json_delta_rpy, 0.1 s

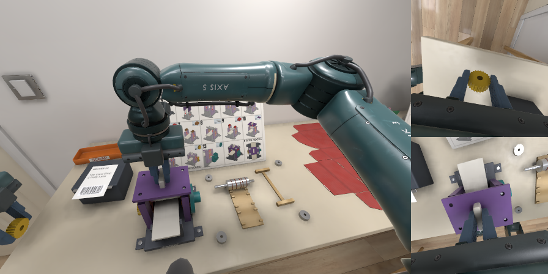R 359 54 1034, 0 1 -100, 5 -100 -1, 11. L 333 384 951, 1 0 -100, 100 5 1, 37. Base. Head -8 35. Camera 117 -12 1306, 81 -11 -57, -14 -99 0

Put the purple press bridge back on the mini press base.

{"right": {"position": {"x": -0.1, "y": 0.5, "z": -1.3}, "grip": 0.00}, "left": {"grip": 0.00}}
